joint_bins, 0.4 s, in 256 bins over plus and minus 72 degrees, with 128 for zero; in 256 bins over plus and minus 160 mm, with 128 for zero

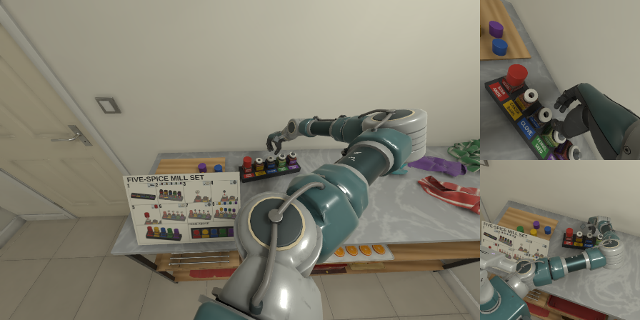R joints 81 127 -113 83 110 -25 -20, 127 -730 154, -4 -2 -100, 80 -60 -2, 20, tips 15 30 124, 24 64 126, 6 64 125, -10 40 61, -21 39 57. Torso joints 845. Base. Head -70 45. Camera 76 -84 710, 24 -66 -71, -94 -34 0

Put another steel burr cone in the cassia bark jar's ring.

129 121 132 140 124 125 121 53 128 128 128 128 128 128 128 128 128 128 128 129 128 128 129 128 128 128 128 128 128
